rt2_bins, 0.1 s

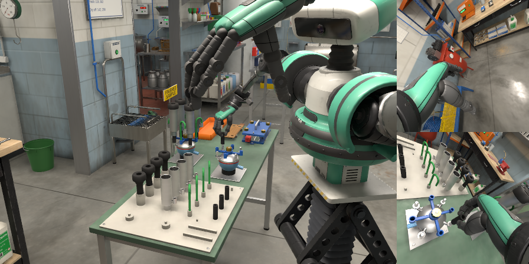R 181 -725 182, 4 5 -100, 95 30 5, 11, tips 15 34 123, 24 60 125, 6 60 124, -10 43 56, -22 42 51. L 382 458 669, 0 1 -100, -100 0 0, 96, tips 15 12 123, 21 -106 124, 4 -106 125, -13 -107 122, -28 -104 102. Base. Camera 486 902 780, -11 -94 -34, -99 11 -1

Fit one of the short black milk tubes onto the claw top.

0 128 128 126 128 128 128 255 128 128 128 128 128 128 128 128 128 128 128 128 128 128 128 128 128 128 128 128 128 0 128 128 128 128 128 128 128 128 128 128 128 128 128 128 128 128 128 128
